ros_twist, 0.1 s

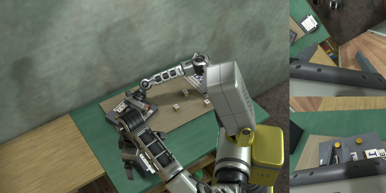R 555 -222 52, 34 69 -64, 90 -44 0, 23. L 372 233 448, 0 0 -100, 0 100 0, 110. Base. Camera 160 836 1453, 18 -65 -74, -97 -23 -4

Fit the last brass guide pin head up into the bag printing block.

right_twist: {linear: {x: -0.005, y: 0.008, z: 0.091}, angular: {x: -0.12, y: 0.02, z: 0.08}}
right_gripper: {position: 0.023}
left_twist: {linear: {x: 0.000, y: 0.000, z: 0.000}, angular: {x: 0.00, y: 0.00, z: 0.00}}
left_gripper: {position: 0.110}
cmd_vel: {linear: {x: 0.000, y: 0.000}, angular: {z: 0.00}}
